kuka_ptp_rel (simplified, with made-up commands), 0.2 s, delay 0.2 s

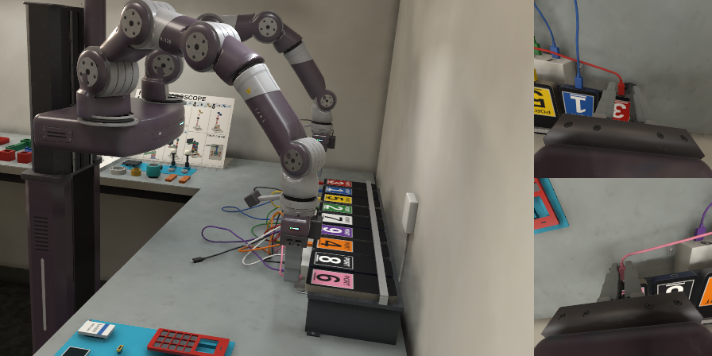R joints 24 49 40 47 1 44 -24, 513 -385 98, 1 1 -100, 1 100 1, 12. L joints 14 50 20 73 0 37 -14, 523 302 128, 0 0 -100, 0 100 0, 28. Torso joints 758. Base. Camera 560 -1283 523, -12 96 -26, 99 14 8

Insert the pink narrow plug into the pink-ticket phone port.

R: GRIP(0.0)
L: PTP_REL {A1 0.00, A2 1.14, A3 0.05, A4 -0.76, A5 0.01, A6 -0.43, A7 -0.01}
